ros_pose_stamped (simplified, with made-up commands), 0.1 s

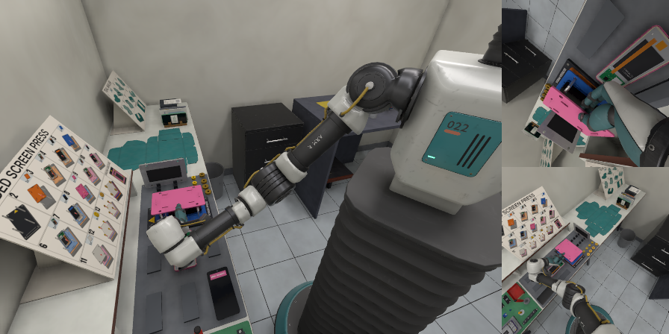R 283 -615 96, -59 -81 -6, -6 11 -99, 0, tips 15 40 124, 22 54 125, 6 52 124, -10 43 56, -22 42 51. Base. Camera 592 -91 702, -65 -47 -60, -61 80 3
pose: {position: {x: 0.2825, y: -0.6150, z: 0.0964}, orientation: {x: -0.186, y: -0.703, z: 0.639, w: 0.250}}
gripper: {position: 0.0000}
thumb: {thumb_x: 0.0154, thumb_y: 0.0399, thumb_z: 0.1236}
index: {index_x: 0.0219, index_y: 0.0535, index_z: 0.1250}
middle: {middle_x: 0.0061, middle_y: 0.0517, middle_z: 0.1245}
ring: {ring_x: -0.0099, ring_y: 0.0430, ring_z: 0.0562}
little: {little_x: -0.0217, little_y: 0.0416, little_z: 0.0508}
base: {forward: 0.0000, left: 0.0000, turn_left: 0.000}

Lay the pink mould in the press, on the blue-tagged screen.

pose: {position: {x: 0.2821, y: -0.6144, z: 0.0894}, orientation: {x: -0.185, y: -0.703, z: 0.640, w: 0.250}}
thumb: {thumb_x: 0.0190, thumb_y: 0.0741, thumb_z: 0.1055}
index: {index_x: 0.0195, index_y: 0.0361, index_z: 0.1164}
middle: {middle_x: 0.0047, middle_y: 0.0365, middle_z: 0.1160}
ring: {ring_x: -0.0101, ring_y: 0.0425, ring_z: 0.0559}
little: {little_x: -0.0212, little_y: 0.0412, little_z: 0.0516}
